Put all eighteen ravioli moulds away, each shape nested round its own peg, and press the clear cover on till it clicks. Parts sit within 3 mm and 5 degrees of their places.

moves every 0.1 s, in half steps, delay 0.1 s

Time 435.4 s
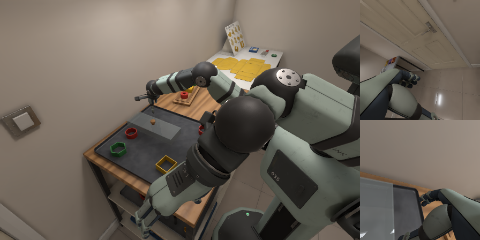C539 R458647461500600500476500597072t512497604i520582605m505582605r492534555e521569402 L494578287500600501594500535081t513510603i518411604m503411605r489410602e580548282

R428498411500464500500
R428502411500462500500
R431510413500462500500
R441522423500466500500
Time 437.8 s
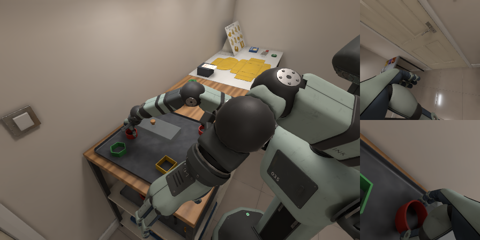C539 R433666432500600500434500575057t512504604i520573605m505573605r492534555e511583393 L494578287500600501594500535081t513510603i518411604m503411605r489410602e580548282

R504480498t501513500i499494500m500495499
R504460498r500500497
R504442498t500513500i500493500m500494500
R506432502502502501500r500500498
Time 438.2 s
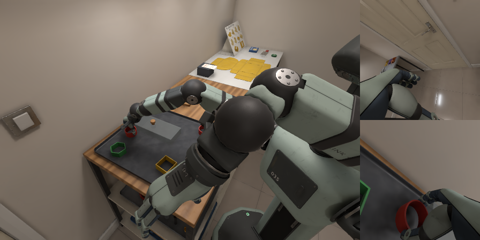C539 R433661432500600500434500575055t513506605i520573605m505573605r492534553e512581393 L494578287500600501594500535081t513510603i518411604m503411605r489410602e580548282

R513426510502508501500r500500498
R523424523500514500500
R543436546500518500500t501512499i499493500r500500498
R560456567500522500500
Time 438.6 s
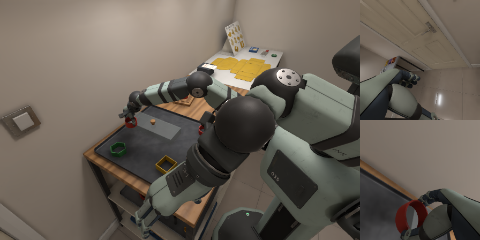C539 R436646435500600500439500579055t512506605i521573605m505573605r492534551e516573392 L494578287500600501594500535081t513510603i518411604m503411605r489410602e580548282

R570476580500522500500r500500498
R572490584500522500500
R572498584500522500500
R573498582500522500500m500494499r500501499e517490531
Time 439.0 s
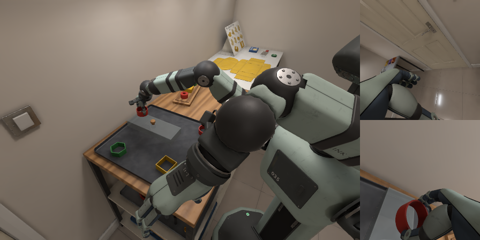C539 R451642454500600500454500589055t512506604i520573605m505573605r492534548e524566401 L494578287500600501594500535081t513510603i518411604m503411605r489410602e580548282

R573498582500522500500
R573496582500522500500
R573498582500522500500
R571498581500522500500r500501499
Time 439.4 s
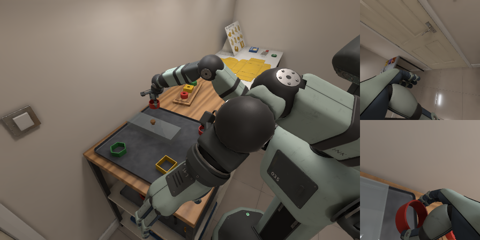C539 R466642471499600500469500595055t512505604i520572605m505573605r492535548e528564408 L494578287500600501594500535081t513510603i518411604m503411605r489410602e580548282

R571498581501522498500
R573496582501522498500
R573498582500522500500
R573498582500522500500
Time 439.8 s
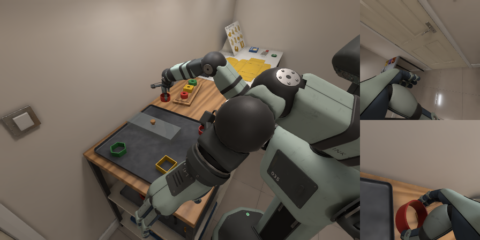C539 R479642487500600500482500598055t512505604i520572605m505573605r492536547e531564414 L494578287500600501594500535081t513510603i518411604m503411605r489410602e580548282

R573498582502522501500
R572498584502522501500
R571502581500522500500
R570506580500522500500
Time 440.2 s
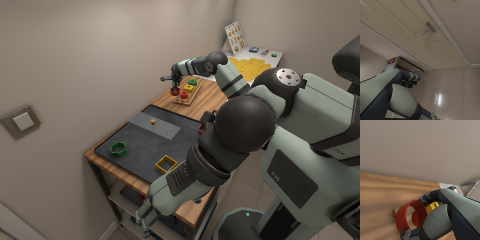C539 R495642506500600500500500600055t512505604i520572605m505573605r492536547e536568426 L494578287500600501594500535081t513510603i518411604m503411605r489410602e580548282

R563516572500520500500
R553526559500518500500
R536532538503512500500
R521532519503508500500
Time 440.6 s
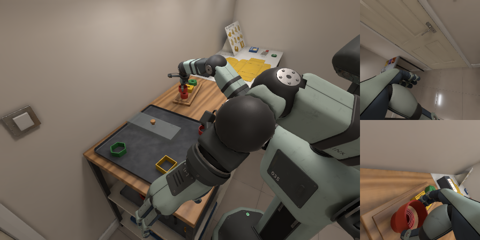C539 R506648519500600500513500599055t512505604i520572605m505573605r492536547e537575434 L494578288500600501594500535081t513510603i518411604m503411605r489410602e580548282

R509520505
R503506500
hold
hold
hold
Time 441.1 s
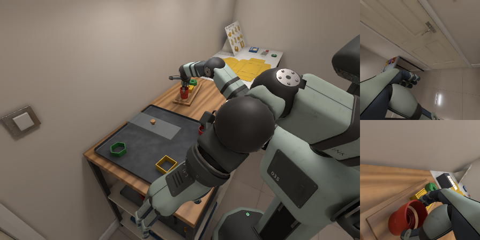C539 R506650520500600501514499599055t512505604i520572605m505573605r492536547e537577435 L494578287500600501594500535081t513510603i518411604m503411605r489410602e580548281

R501500498499500502500
R502502497
R502504497499500502500
R502506497
R501508498
